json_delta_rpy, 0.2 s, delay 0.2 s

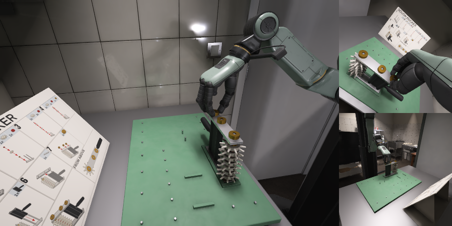R 489 18 189, 0 -1 -100, 97 23 0, 15, tips 18 39 148, 30 72 150, 7 73 149, -13 49 75. Base. Camera 631 481 422, 2 -89 -46, -100 0 -4

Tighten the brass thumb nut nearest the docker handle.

{"arm": {"position": {"x": -0.1, "y": -0.2, "z": 0.3}, "rotation": {"roll": 0.1, "pitch": 0.0, "yaw": -3.9}, "grip": 0.00, "ring": {"ring_x": 0.0, "ring_y": 0.5, "ring_z": -1.1}}}
